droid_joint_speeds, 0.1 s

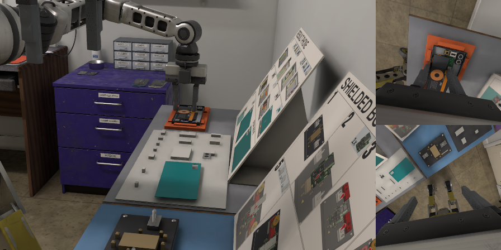R joints 122 20 -86 89 -59 104 -106, 384 -42 285, 0 0 -100, 0 -100 0, 110. L joints 61 107 -73 101 96 -78 -75, 271 556 26, -1 -1 -100, 94 34 -1, 43. Torso joints 349. Base. Camera 811 -517 394, -42 85 -33, 89 45 3

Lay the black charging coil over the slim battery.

[0.00, 0.00, 0.00, 0.00, 0.00, 0.00, 0.00, 0.00, 0.00, 0.00, 0.00, 0.00, 0.00, 0.00, 0.00, 0.55, 0.000, 0.000, 0.000, 0.00]
